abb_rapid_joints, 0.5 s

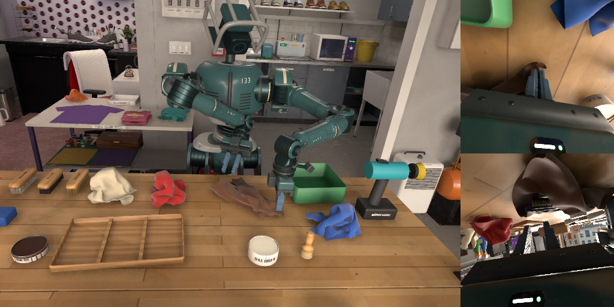R joints 100 -10 -115 119 58 -111 150, 364 3 76, 78 -28 -56, 34 94 0, 26. L joints 84 33 -90 85 85 -87 -38, 517 160 33, -1 0 -100, 100 0 -1, 3. Torso joints 398. Base. Camera 1350 -55 604, -90 5 -43, 3 100 6
T_ROB_R: MoveAbsJ [100.2,-10.1,-115.4,119.2,57.8,-110.6,150.3], vmax, fine, tool0;
T_ROB_R: g_MoveTo 25.5;
T_ROB_L: MoveAbsJ [83.5,33.4,-89.8,85.1,85.3,-86.5,-38.3], vmax, fine, tool0;
T_ROB_L: g_MoveTo 3.0;
Set_torso [398.0];
Set_base [0.0,0.0,0.0];

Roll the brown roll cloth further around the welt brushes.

T_ROB_R: MoveAbsJ [105.6,-1.3,-111.1,124.6,62.4,-99.8,139.0], vmax, fine, tool0;
T_ROB_R: g_MoveTo 29.5;
T_ROB_L: g_MoveTo 0.0;
Set_torso [398.8];
Set_base [0.0,-0.2,0.0];
